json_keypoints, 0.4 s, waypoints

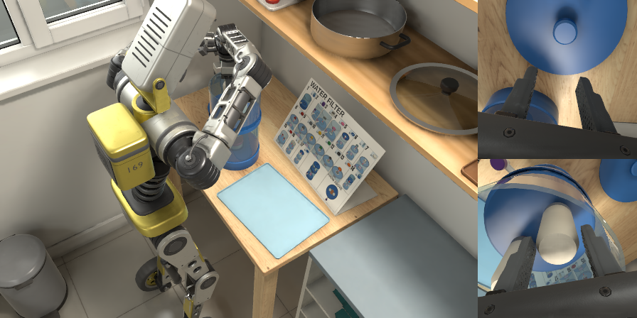R 393 170 1062, 0 0 -100, 56 83 0, 52. L 498 332 878, -5 -15 -99, 96 -29 -1, 44. Base. Camera -286 -911 2134, 36 55 -75, 83 -56 0
{"right": {"points": [392.2, 169.6, 1182.1, 372.7, 139.7, 1062.0, 412.7, 199.5, 1062.2]}, "left": {"points": [503.9, 350.8, 996.5, 528.6, 323.3, 877.9, 467.0, 341.7, 878.3]}, "base": [0.0, 0.0, 0.000]}

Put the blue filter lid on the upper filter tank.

{"right": {"points": [392.2, 156.7, 1250.8, 369.1, 129.7, 1130.7, 413.4, 186.4, 1131.0]}, "left": {"points": [505.4, 350.7, 949.2, 535.9, 341.5, 829.1, 474.3, 359.8, 829.3]}, "base": [0.1, 0.0, 0.000]}
